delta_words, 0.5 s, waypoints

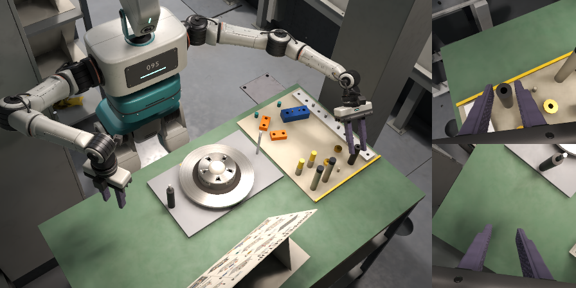R -266 1201 706, 0 100 0, 90 0 -44, 44. L 564 1317 1007, 21 77 -61, -94 0 -33, 38. Base. Camera 1414, 3 79 61, 100 -3 0

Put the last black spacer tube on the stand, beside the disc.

R right 0 L up 3 close 38 B500500500
